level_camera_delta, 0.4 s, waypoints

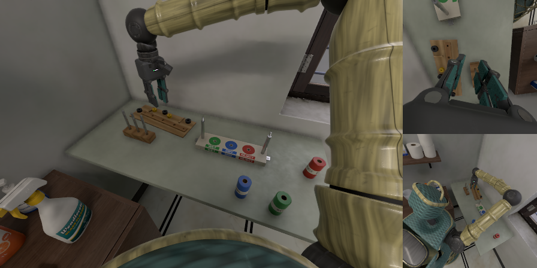R -167 319 534, 0 100 0, -73 0 -69, 31. Base. Head -13 44. Camera 1464, 0 69 72, 100 0 0

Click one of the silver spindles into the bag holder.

R383562533500446501500
